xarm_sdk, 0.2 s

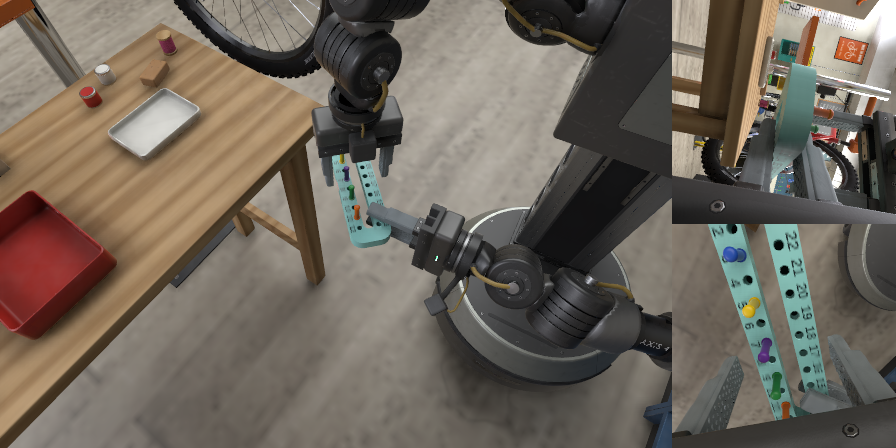R 355 -412 98, 1 0 -100, -65 76 0, 72. L 391 -359 64, 2 -100 -1, -1 -1 100, 16. Camera 700 -224 612, -42 -28 -86, -50 86 -4
right.set_servo_cartesian([355.3, -411.7, 97.8, -179.7, 0.2, -139.2])
right.set_gripper_position(558)
left.set_servo_cartesian([390.7, -359.0, 64.1, 90.3, -0.4, 1.0])
left.set_gripper_position(122)

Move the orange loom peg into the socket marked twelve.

right.set_servo_cartesian([388.9, -396.5, 107.4, -179.7, 0.4, -138.9])
right.set_gripper_position(373)
left.set_servo_cartesian([390.0, -358.5, 65.0, 90.2, -0.4, 1.1])
left.set_gripper_position(0)
